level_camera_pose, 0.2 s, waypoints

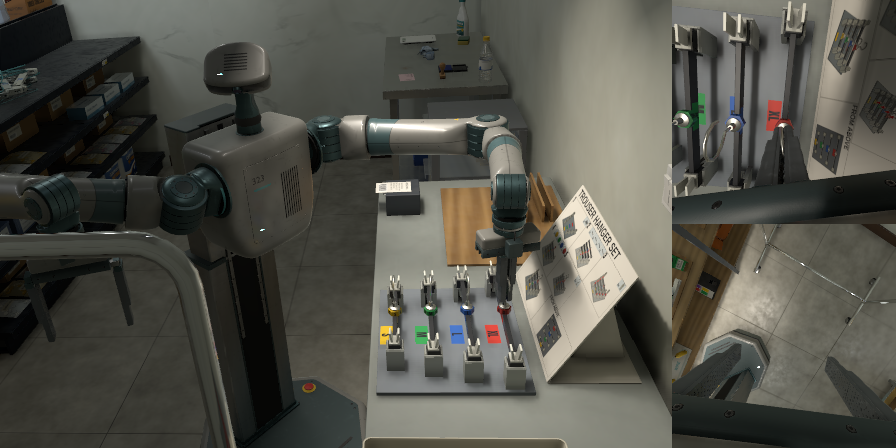R -509 691 978, 0 100 0, -97 0 -26, 128. L 315 852 1221, 0 100 0, 99 0 16, 3. Base. Camera 974, -4 47 88, 100 8 0
R373673494500600500403500474128 L579713555500600500599500516003 B500500500

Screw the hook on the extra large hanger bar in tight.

R373673494500600500404500473128 L579713555500600500599500514000 B500499499
